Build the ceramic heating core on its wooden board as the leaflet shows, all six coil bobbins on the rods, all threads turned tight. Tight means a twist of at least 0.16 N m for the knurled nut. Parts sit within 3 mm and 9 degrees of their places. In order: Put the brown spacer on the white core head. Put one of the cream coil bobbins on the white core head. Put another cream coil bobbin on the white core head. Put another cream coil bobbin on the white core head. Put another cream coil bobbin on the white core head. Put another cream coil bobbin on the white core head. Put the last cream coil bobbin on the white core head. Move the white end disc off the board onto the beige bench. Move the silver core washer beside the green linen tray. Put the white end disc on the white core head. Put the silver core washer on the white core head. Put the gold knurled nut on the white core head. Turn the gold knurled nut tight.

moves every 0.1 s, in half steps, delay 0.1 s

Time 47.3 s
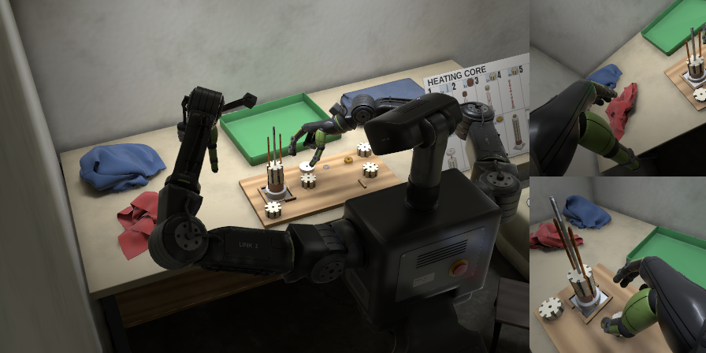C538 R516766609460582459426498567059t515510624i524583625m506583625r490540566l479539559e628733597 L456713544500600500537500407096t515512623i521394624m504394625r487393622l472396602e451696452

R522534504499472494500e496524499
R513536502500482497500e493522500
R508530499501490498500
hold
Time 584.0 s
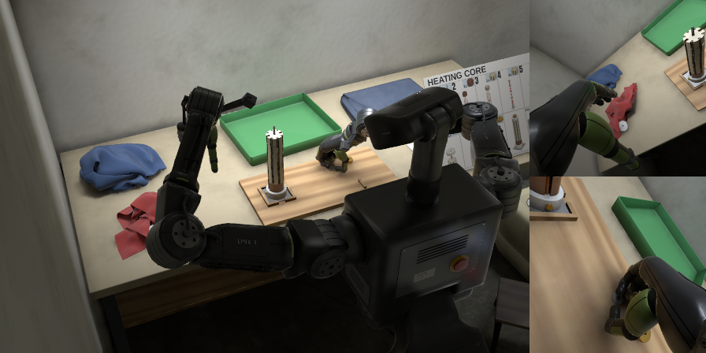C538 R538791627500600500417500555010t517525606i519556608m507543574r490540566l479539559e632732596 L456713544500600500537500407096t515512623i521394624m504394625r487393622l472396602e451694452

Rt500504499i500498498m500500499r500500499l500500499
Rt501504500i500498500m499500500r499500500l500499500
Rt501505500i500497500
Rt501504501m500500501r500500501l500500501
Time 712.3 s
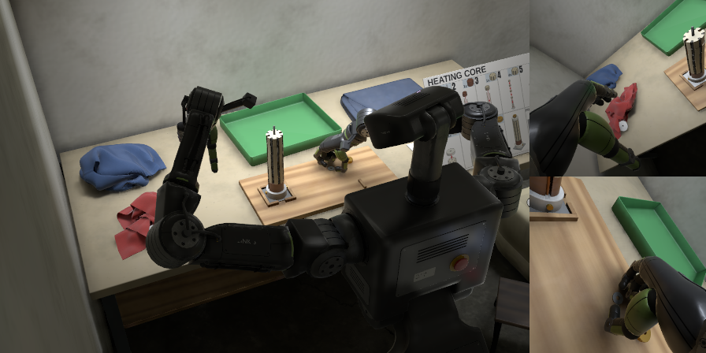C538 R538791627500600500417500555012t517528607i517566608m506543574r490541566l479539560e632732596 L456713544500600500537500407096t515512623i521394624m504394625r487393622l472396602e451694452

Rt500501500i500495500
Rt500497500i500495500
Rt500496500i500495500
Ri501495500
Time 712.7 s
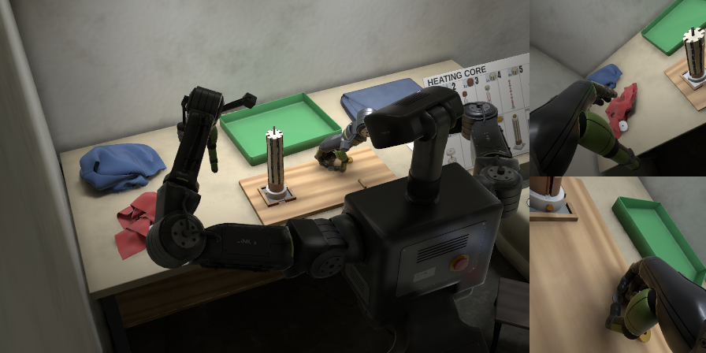C538 R538791627500600500417500555009t517529607i518561608m506543574r490541566l479539560e632732596 L456713544500600500537500407096t515512623i521394624m504394625r487393622l472396602e451694452

Ri501495500
Ri501495500
Ri500495500
Rt500501500i500499500
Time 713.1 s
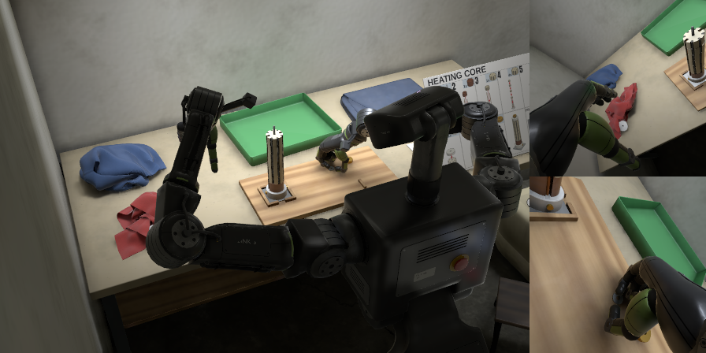C538 R538791627500600500417500555009t517525607i519556608m506543574r490541566l479539560e632732596 L456713544500600500537500407096t515512623i521394624m504394625r487393622l472396602e451694452

Rt500504499i500498498m500500499r500500499l500500499
Rt500505500i500497500m500501500r500499500l501500500
Rt500505500i500497500m500500501l501500500
Rt500505500m500500501l500500501
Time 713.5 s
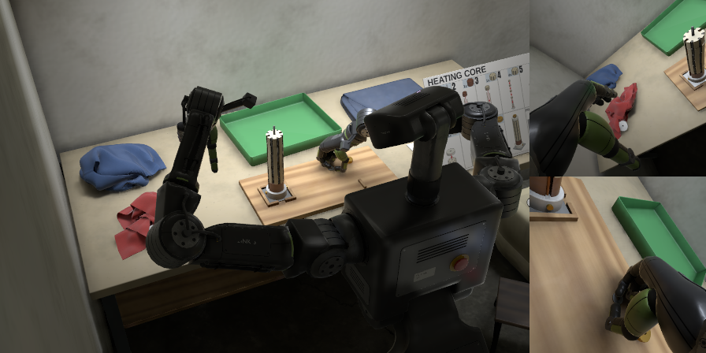C538 R538791627500600500417500555004t517529606i519552608m506544574r490540566l479539559e632732596 L456713544500600500537500407096t515512623i521394624m504394625r487393622l472396602e451694452

Rt500505500
Rt500505500r500501500
Rt500505500
Rt500505500
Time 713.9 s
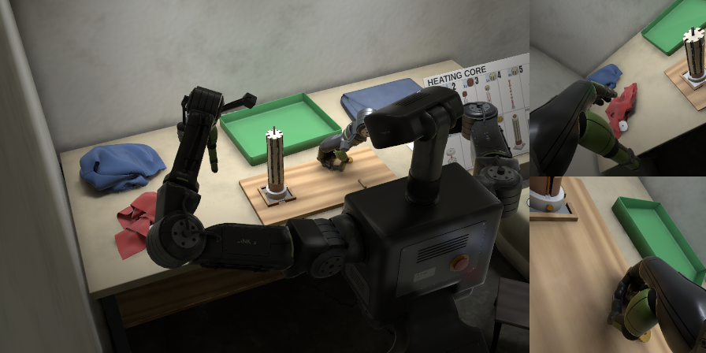C538 R538791627500600500417500555000t517535607i519551608m506543575r490540566l479539560e632732596 L456713544500600500537500407096t515512623i521394624m504394625r487393622l472396602e451694452

Rt500505500
Rt500505500
Rt500500499
R503492500t500498499i500501499
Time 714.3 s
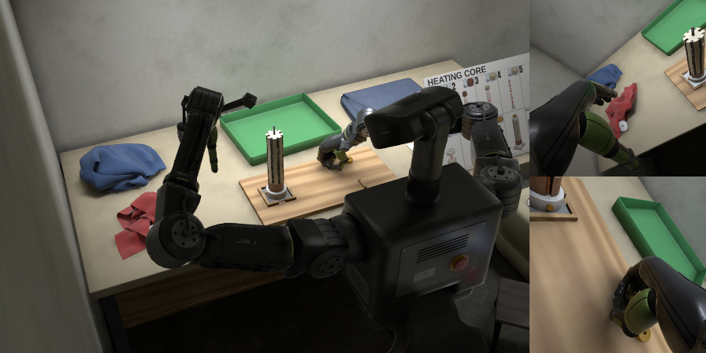C538 R538791627500600500417500555000t517539607i519552608m506543575r490540566l479539560e632732596 L456713544500600500537500407096t515512623i521394624m504394625r487393622l472396602e451694452

R503480500t500493500i499508500
R501468498t500488501i498516500
R501462498t500487501i498517500e499474502
R503460500e499476502
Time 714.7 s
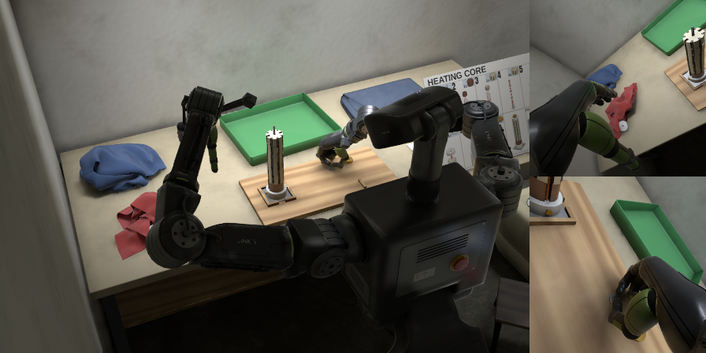C538 R538787627500600500417500555007t517531607i518562608m506544575r490540566l479539560e632728596 L456713544500600500537500407096t515512623i521394624m504394625r487393622l472396602e451694452

R503464500t500495500e500482500
R504474498t500498499
R501486498
hold
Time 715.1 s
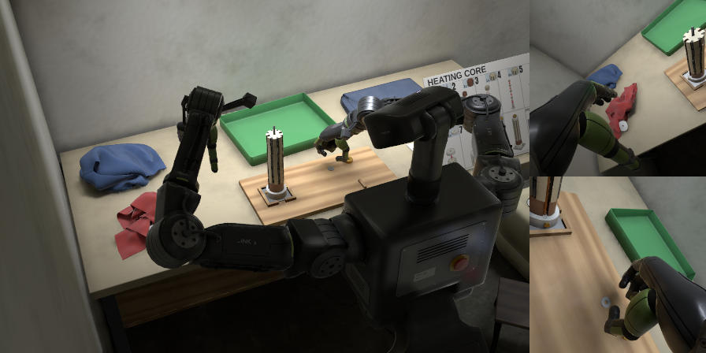C538 R538780627500600500417500555018t517524607i517570608m506544575r490540566l479539560e632726596 L456713544500600500537500407096t515512623i521394624m504394625r487393622l472396602e451694452

hold
hold
R504514498
R504532498
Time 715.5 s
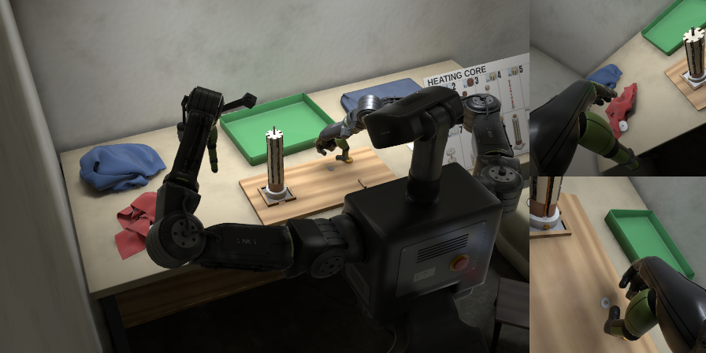C538 R538782627500600500417500555018t517524606i517570608m506544575r490540566l479539560e632726596 L456713543500600500537500407096t515512623i521394624m504394625r487393622l472396602e451694452

R506540499
R504538501
R503530500
R502520497
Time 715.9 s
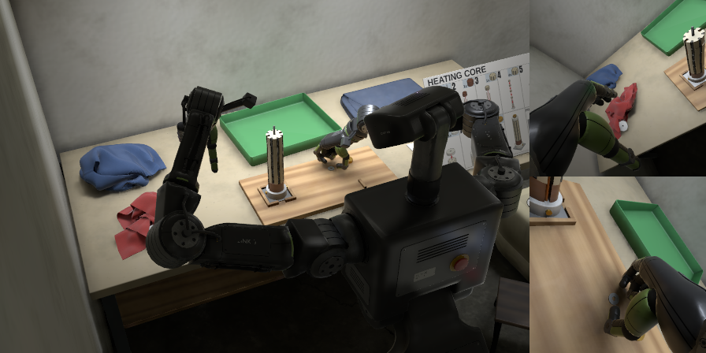C538 R538790627500600500417500555018t517524606i517570608m506544575r490540566l479539560e632731596 L456713544500600500537500407096t515512623i521394624m504394625r487393622l472396602e451694452

hold
R503500500
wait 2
Rt500505500i500495500
hold
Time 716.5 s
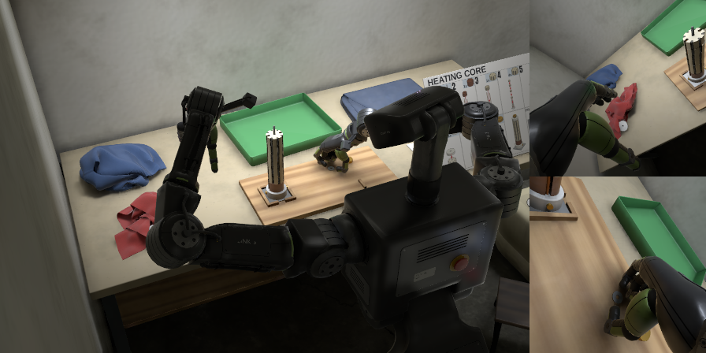C538 R538791627500600500417500555018t517524606i517570608m506544575r490540566l479539560e632731596 L456713544500600500537500407096t515512623i521394624m504394625r487393622l472396602e451694452

Ri501495500
Ri501495500
Ri501495500
Rt500501500i500495500
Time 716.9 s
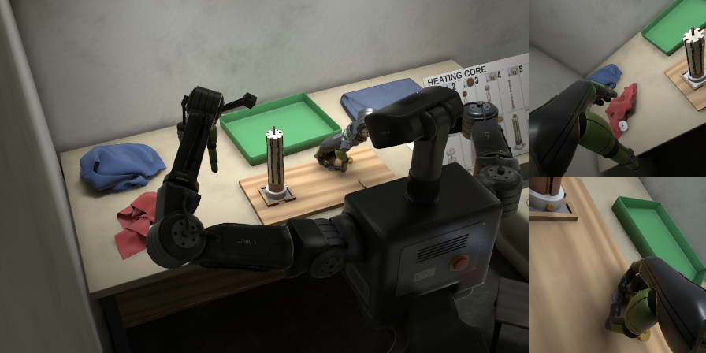C538 R538791627500600500417500555011t517529606i518565608m506544575r490540566l479539560e632731596 L456713544500600500537500407096t515512623i521394624m504394625r487393622l472396602e451694452

Rt500503500i500495500
Rt500504500i500495500
Rt501504500i501495500
Rt501504500i501495500
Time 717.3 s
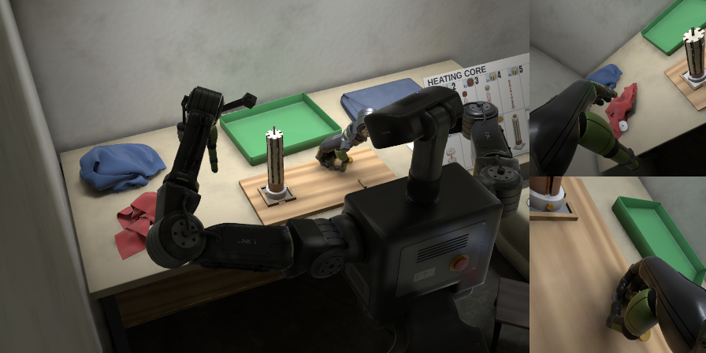C538 R538791627500600500417500555004t517532606i518558608m506543575r490540566l479539560e632731596 L456713544500600500537500407096t515512623i521394624m504394625r487393622l472396602e451694452

Ri501495500
Rt500503500i500495500
Rt500503500
Rt500501499i500498499m500500499r500500499l500500499
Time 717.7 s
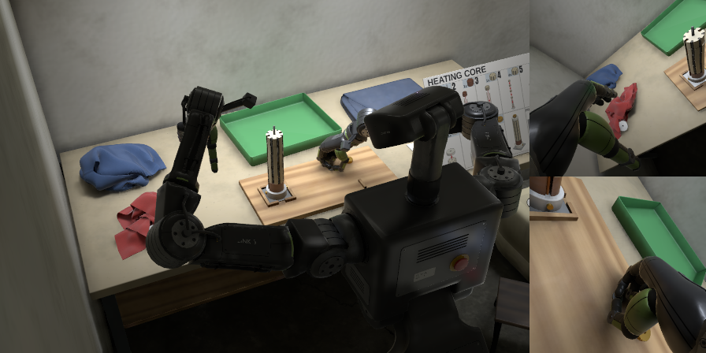C538 R538791627500600500417500555000t518535607i519553608m506543575r490540566l479539560e632731596 L456713544500600500537500407096t515512623i521394624m504394625r487393622l472396602e451694452

Rt500503498i501496497m500500497r500500497l501500497
Rt500503498i501496497
Rm500500497r500500497
Rt500501500i500499500m500500497r500500497l500500497
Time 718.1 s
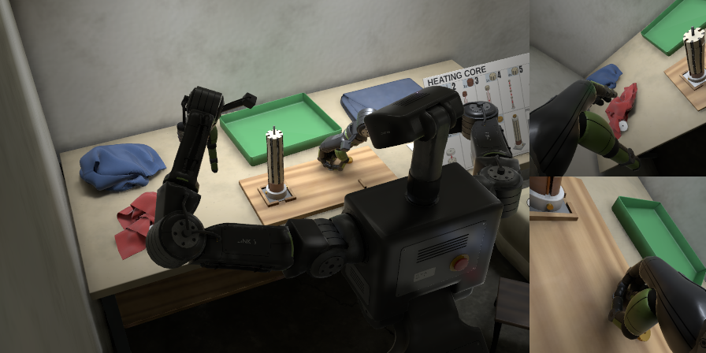C538 R538791627500600500417500555000t518538605i520549606m506543572r490540563l479539557e632731596 L456713544500600500537500407096t515512623i521394624m504394625r487393622l472396602e451694452

Rt500501500m500500497
hold
R503486500t500498500i499504500m500499500l500500501
R503472500t499494499i498513501m500500502r500500502l500500503
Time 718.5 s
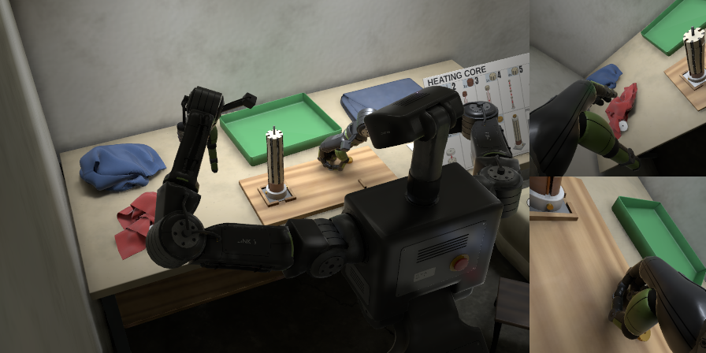C538 R538791627500600500417500555000t518538606i519550607m507544569r490540561l479539555e632731596 L456713544500600500537500407096t515512623i521394624m504394625r487393622l472396602e451694452

R501462498t499489500i498516500m500500505r500499503l500500504
R502462497t500488502i498516501
R501464498t500491503i499510500m500500502r500500502
R503468500t500496501m500500501r500500502l500500501
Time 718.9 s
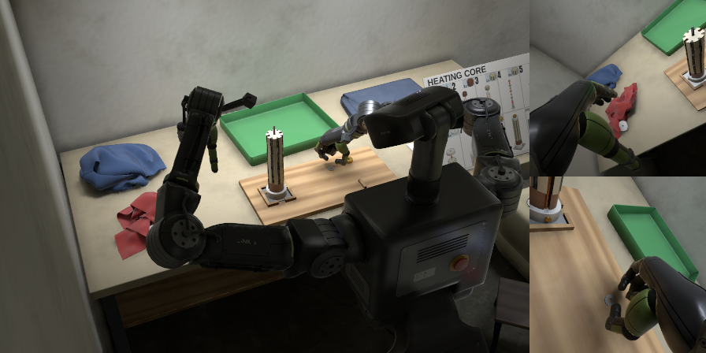C538 R538783627500600500417500555016t517525607i517568608m507543573r491539564l479539559e632728596 L456713543500600500537500407096t515512623i521394624m504394625r487393622l472396602e451694452

R503480500
Rr500501501
hold
hold
R501514498e499502502
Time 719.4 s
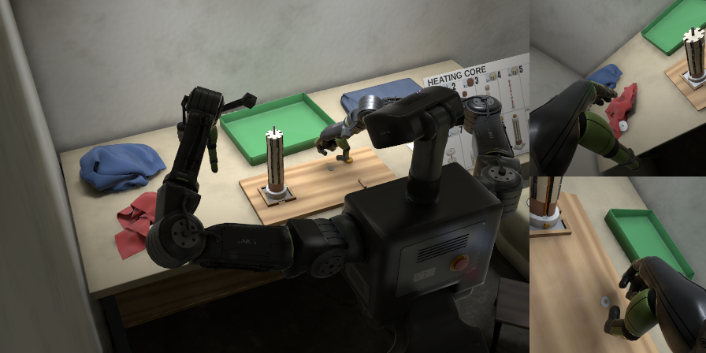C538 R538781627500600500417500555018t517524607i517570608m507543574r491540566l478539559e633727596 L456713544500600500537500407096t515512623i521394624m504394625r487393622l472396602e451694452

R501532498e494508501
R501540498
R502536501
R502528501
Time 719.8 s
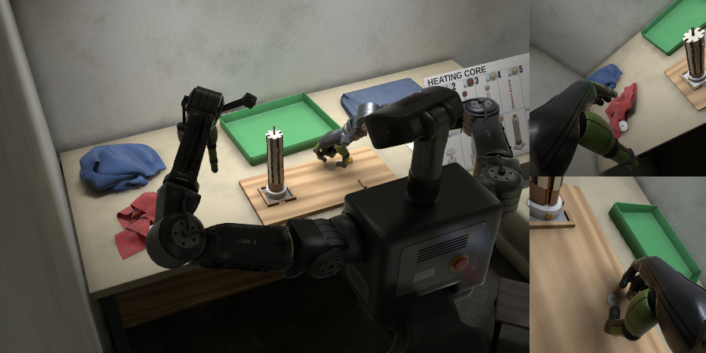C538 R538787627500600500417500555018t517524607i517570608m507543574r491541566l478539559e632729596 L456713544500600500537500407096t515512623i521394624m504394625r487393622l472396602e451694452

R503518500
R504508498
hold
hold
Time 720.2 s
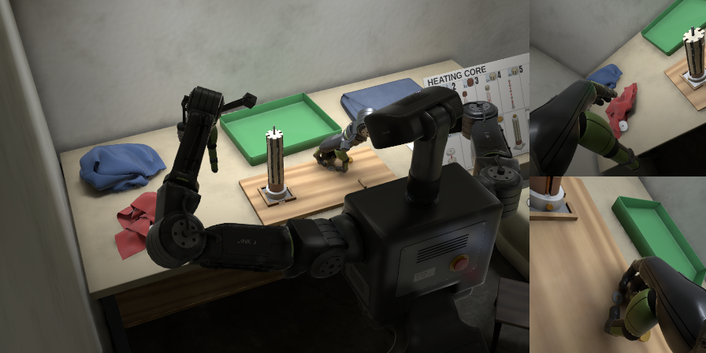C538 R538791627500600500417500555018t517524607i517570608m507543574r491541566l478539559e632731596 L456713543500600500537500407096t515512623i521394624m504394625r487393622l472396602e451694452

hold
Rt501505500i501495500
hold
Ri500495500
Ri500495500
Ri500495500
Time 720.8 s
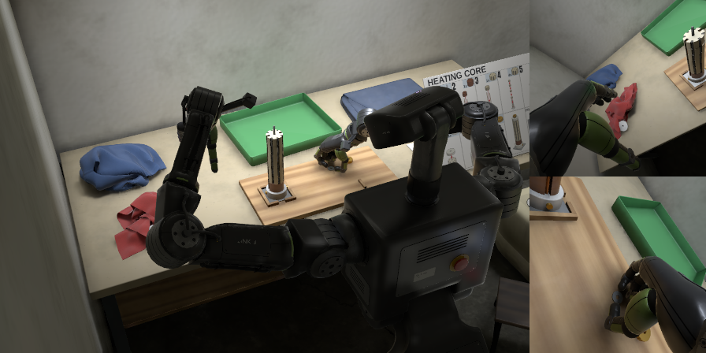C538 R538791627500600500417500555011t518529607i518565608m507543574r491541566l478539559e632731596 L456713544500600500537500407096t515512623i521394624m504394625r487393622l472396602e451694452

Rt499497500i500495500
Rt499496500i500495500
Ri500495500
Ri501495500
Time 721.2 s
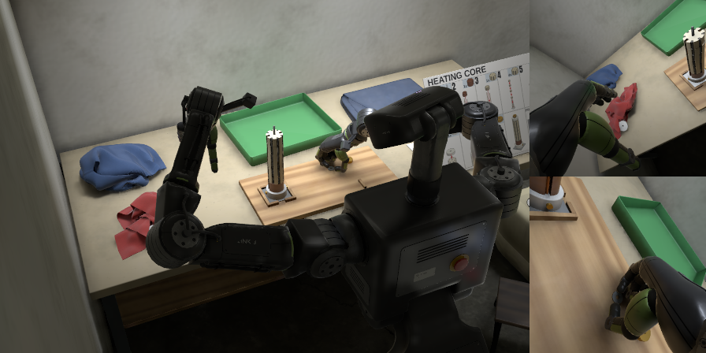C538 R538791627500600500417500555010t517526607i518559608m507543574r491541566l478539559e632731596 L456713544500600500537500407096t515512623i521394624m504394625r487393622l472396602e451694452

R501498498i501495500
Ri501495500
Rt500501499i500499499
Rt500505498i500498498m500500499r499500499l501500499
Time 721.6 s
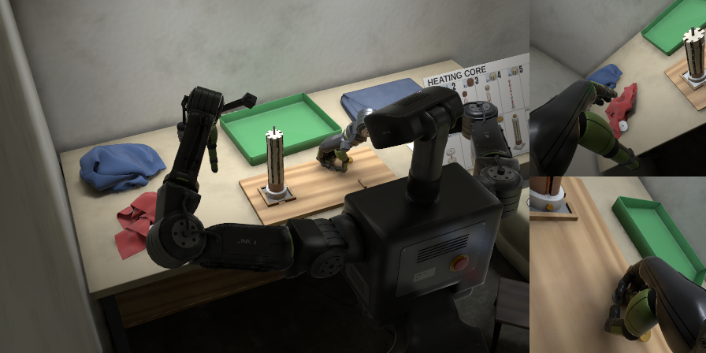C538 R538791627500600500417500555008t517525607i519554608m507543574r491541566l478539559e632731596 L456713544500600500537500407096t515512623i521394624m504394625r487393622l472396602e451694452

Rt501505500i500498500m499500500r499500500l501500500
Rt500504501
Rt500504501m500500501r500500501
Rt500505500
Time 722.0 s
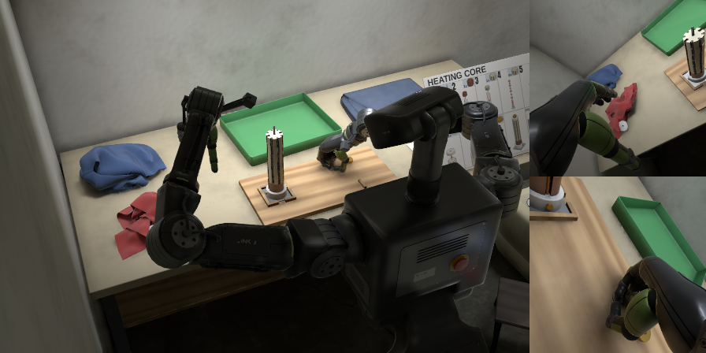C538 R538791627500600500417500555002t517530606i519552608m506543573r490540565l479539559e632731596 L456713544500600500537500407096t515512623i521394624m504394625r487393622l472396602e451694452

Rt500505500
Rt500505500
Rt500505500
Rt500505500
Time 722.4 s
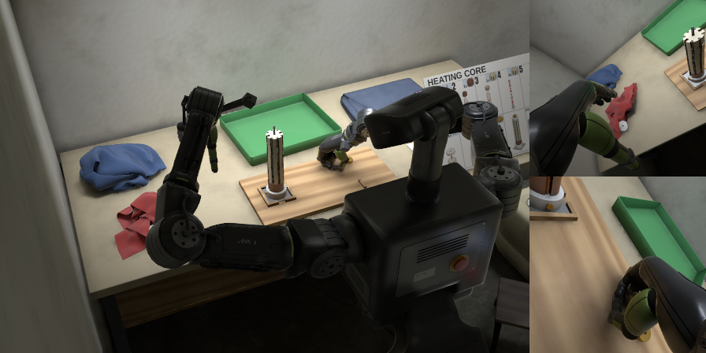C538 R538791627500600500417500555000t517536607i519551608m507543574r490540566l479539560e632731596 L456713544500600500537500407096t515512623i521394624m504394625r487393622l472396602e451694452

Rt500505500
Rt500500499
Rt501502498i501497498m500500499r500500499l500500499
Rt501504497i501495497m500500497r500500497l500500497
R503490500t500503498i500497498m500500498r500500498l500500498
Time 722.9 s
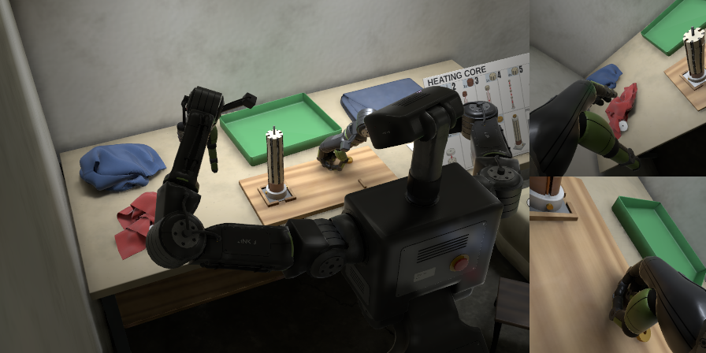C538 R538791627500600500417500555000t517539607i519552608m507543574r490540566l479539559e632731596 L456713544500600500537500407096t515512623i521394624m504394625r487393622l472396602e451694452

R503478500t500496500i499507500
R503468500t500488501i498516500m500500502r500500502l500500502
R501462498t500487501i498518501
R501462498t499488501i498513500r500500502
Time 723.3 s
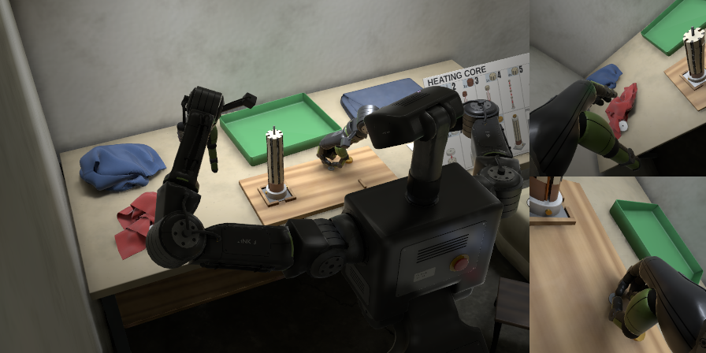C538 R538787627500600500417500555004t517533607i518561607m507543573r490540565l479539558e632729596 L456713543500600500537500407096t515512623i521394624m504394625r487393622l472396602e451694452

R501464498t500493501i499506500
R503474500t500497500
R504488498t500499499
hold
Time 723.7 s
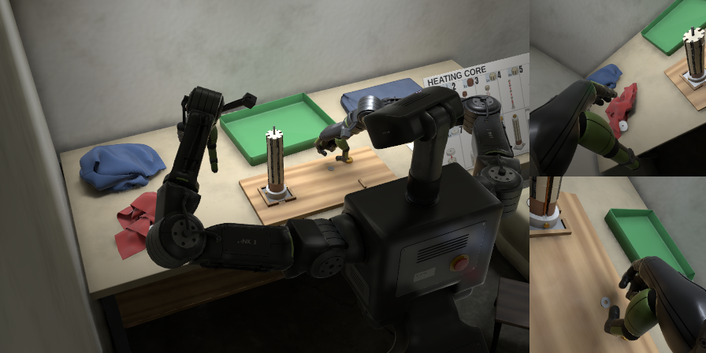C538 R538780627500600500417500555017t517524607i517570608m507543574r490540566l478539559e632727596 L456713543500600500537500407096t515512623i521394624m504394625r487393622l472396602e451694452

hold
hold
R501514498
R501532498e497512500
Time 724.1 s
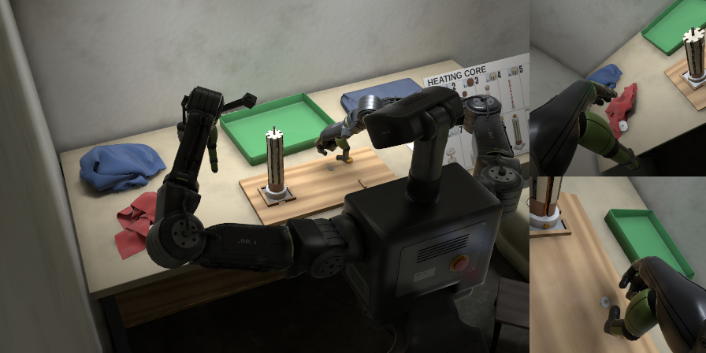C538 R538782627500600500417500555017t517524606i517570608m507543574r490540566l478539559e632727596 L456713543500600500537500407096t515512623i521394624m504394625r487393622l472396602e451694452

R501540498e494512501
R502536501
R503528500
R503518500
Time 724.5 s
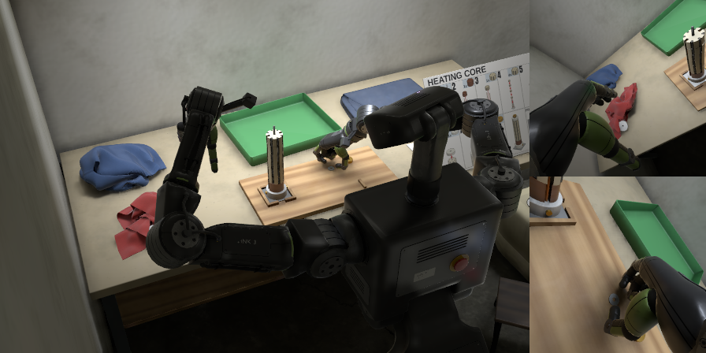C538 R538790627500600500417500555017t517524606i517570608m507543574r490540566l478539559e632730596 L456713544500600500537500407096t515512623i521394624m504394625r487393622l472396602e451694452

hold
R503500500
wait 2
Rt501505500i501495500
R501498498
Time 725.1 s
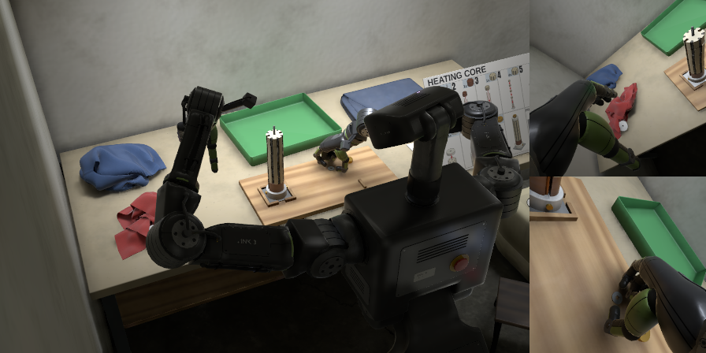C538 R538791627500600500417500555017t517524606i517570608m507543574r490540566l478539559e632731596 L456713544500600500537500407096t515512623i521394624m504394625r487393622l472396602e451694452

Rt500504500
Rt500502500i500495500
Ri500495500
Rt499497500i500495500
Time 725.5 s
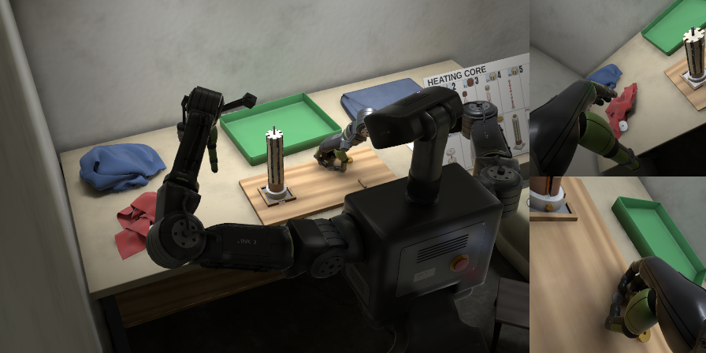C538 R538791627500600500417500555010t518529606i518564608m507543574r490540566l478539559e631731596 L456713544500600500537500407096t515512623i521394624m504394625r487393622l472396602e451694452

Ri501495500
Ri501495500
Rt500498500i500495500
Ri500495500
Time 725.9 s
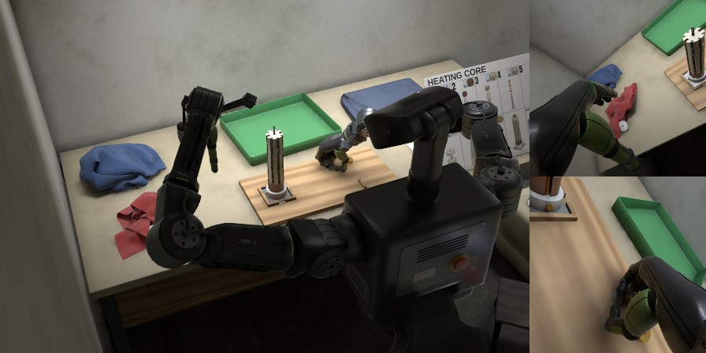C538 R538791627500600500417500555009t517526606i519557608m507543574r490540566l478539559e631731596 L456713544500600500537500407096t515512623i521394624m504394625r487393622l472396602e451694452

Ri500495500
Rt500501500i500499500
Rt500504499i500498498m500500499r500500499l500500499
Rt500504500i500498500m499500500r500500501l501500500
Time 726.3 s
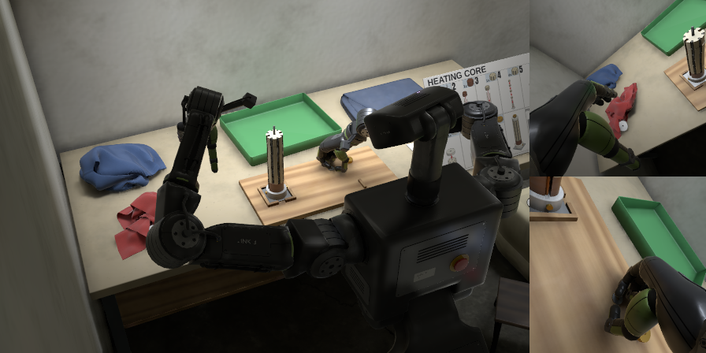C538 R538791627500600500417500555008t517526606i519553608m507543574r490540566l478539559e631731596 L456713544500600500537500407096t515512623i521394624m504394625r487393622l472396602e451694452

Rt500505500r500500501
Rt501504501r500500501
Rt500505500
Rt500505500
